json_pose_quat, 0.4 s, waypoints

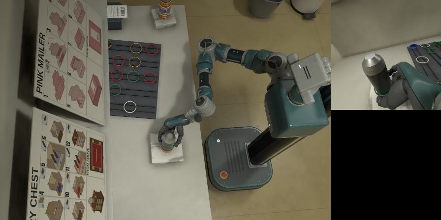R 526 60 96, 27 71 -65, 93 -35 0, 36, tips 15 11 124, 15 82 125, 6 43 68, -10 41 60, -21 41 54. Base. Camera 687 458 1514, -11 -36 -93, -99 10 8
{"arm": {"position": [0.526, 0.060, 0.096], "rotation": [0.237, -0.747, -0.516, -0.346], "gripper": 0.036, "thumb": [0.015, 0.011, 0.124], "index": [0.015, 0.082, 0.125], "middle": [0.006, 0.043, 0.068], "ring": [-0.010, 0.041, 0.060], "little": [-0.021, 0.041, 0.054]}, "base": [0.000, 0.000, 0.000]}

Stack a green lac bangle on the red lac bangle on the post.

{"arm": {"position": [0.525, 0.060, 0.074], "gripper": 0.021, "thumb": [0.015, 0.016, 0.124], "index": [0.015, 0.077, 0.125]}}
